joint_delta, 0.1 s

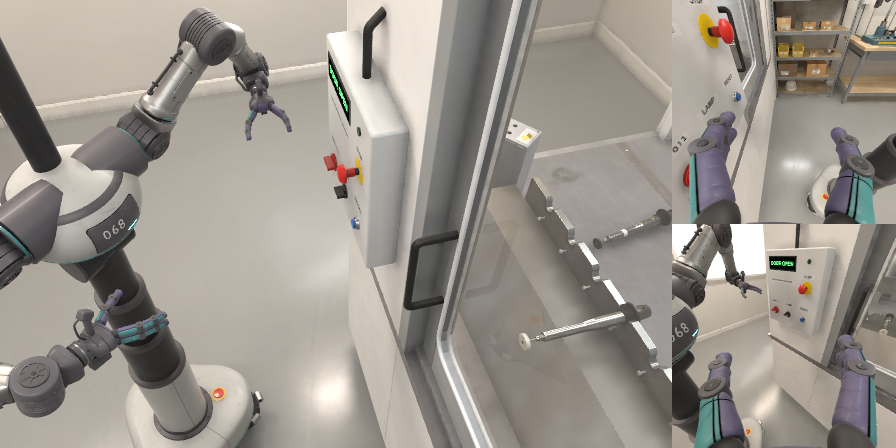R joints 143 62 33 106 16 -57 -13, 320 -132 1301, 4 98 -17, 100 -2 9, 83, tips 0 -50 96, 8 49 97, -8 49 97. L joints 156 36 -79 109 60 -102 -78, 186 381 1220, 69 -64 -34, -71 -70 -10, 79, tips 0 45 96, 8 -45 97, -8 -45 97. Torso joints 499. Camera 832 -377 2036, -35 56 -75, 86 52 -2

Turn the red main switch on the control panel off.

R502512496503496492498500 L466453525545547588495481t500490500i500511500m500511500
